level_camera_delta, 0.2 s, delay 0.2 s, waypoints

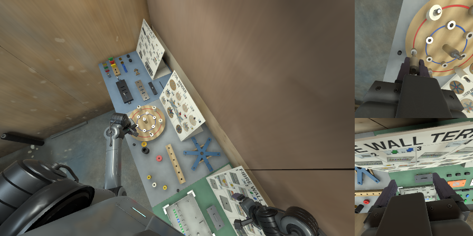R 314 742 -161, 0 100 0, 52 0 -86, 94. L -297 832 242, 0 100 0, 77 0 64, 24. Base. Head 29 68. Camera 969, 0 93 38, 100 0 0

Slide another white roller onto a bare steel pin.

R499499499 L500545500500499500476 B500500500 E499500
